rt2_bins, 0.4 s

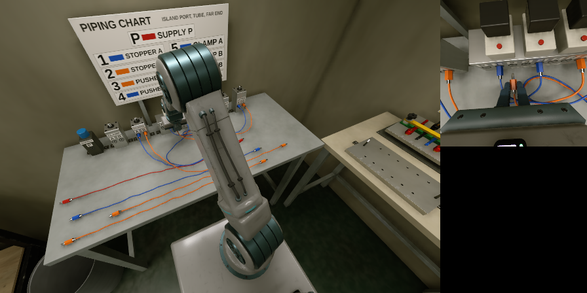R 643 65 62, 42 1 -91, 2 -100 0, 13. Base. Head -24 49. Camera -5 118 639, 60 -27 -76, -41 -91 0

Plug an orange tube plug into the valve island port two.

0 130 128 127 128 128 128 255 128 128 128 128 128
